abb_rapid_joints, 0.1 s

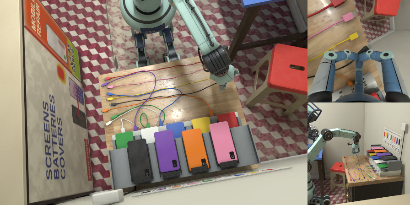R joints -19 21 71 15 72 -24, 530 246 60, -4 32 -95, 79 58 16, 1, tips 0 -9 132, 7 4 129, -7 5 132. Torso joints 60. Base. Camera 867 -41 1054, -28 -2 -96, 17 98 -7
MoveAbsJ [-18.7,21.0,70.9,14.7,72.0,-23.8], vmax, fine, tool0;
g_MoveTo 0.9;
Set_thumb [0.0,-9.0,131.9];
Set_index [7.1,3.5,129.4];
Set_middle [-6.5,5.2,132.5];
Set_torso [60.2];
Set_base [0.0,0.0,0.0];

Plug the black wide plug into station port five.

MoveAbsJ [-17.7,15.6,75.8,14.9,70.1,-16.5], vmax, fine, tool0;
g_MoveTo 0.0;
Set_thumb [0.0,-5.3,129.2];
Set_index [5.1,3.4,128.8];
Set_middle [-0.7,1.0,128.1];
Set_base [0.2,0.0,0.0];
